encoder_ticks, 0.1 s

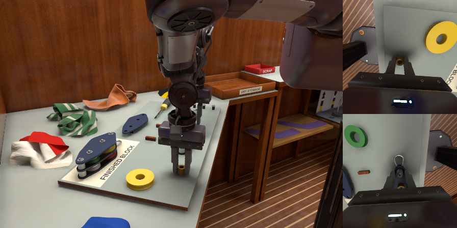R joints 96 27 -114 112 -69 -3 84, 388 -81 61, 0 0 -100, -100 0 0, 27. L joints 97 44 -123 121 -63 -9 73, 363 177 34, -1 0 -100, 100 0 -1, 21. Torso joints 731. Base. Camera 223 736 416, 27 -89 -37, -96 -29 0
3140,2352,753,3326,1268,2014,3004,27,3152,2550,649,3419,1328,1942,2877,21,731,0,0,2048

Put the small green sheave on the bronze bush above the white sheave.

3189,2378,762,3341,1251,2060,2988,62,3192,2563,675,3452,1289,1977,2902,10,730,0,0,2048
